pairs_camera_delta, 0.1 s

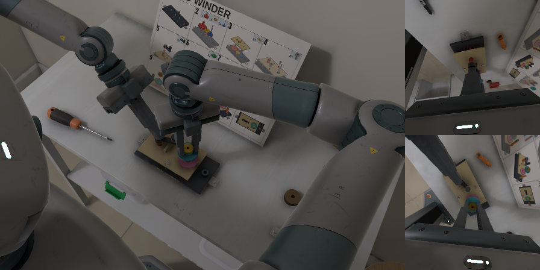R -35 30 863, -2 53 85, 94 -27 20, 24. L -111 -3 903, 49 75 45, 61 -66 43, 0. Base. Camera 850, 3 -53 -85

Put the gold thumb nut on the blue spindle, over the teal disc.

R: position x=+0 y=+2 z=+2 rotation rx=-1.1 ry=+20.2 rz=+32.2 grip=-10 | L: position x=+0 y=+2 z=+2 rotation rx=+0.0 ry=-0.2 rz=+0.1
